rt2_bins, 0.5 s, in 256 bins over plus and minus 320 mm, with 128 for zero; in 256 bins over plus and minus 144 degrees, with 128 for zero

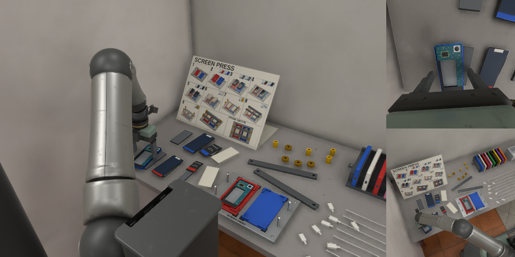R 450 -438 35, 0 0 -100, -98 -18 0, 82. Camera -318 177 757, 54 -64 -55, -79 -62 -5

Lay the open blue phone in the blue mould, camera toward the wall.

0 128 128 123 128 128 128 65
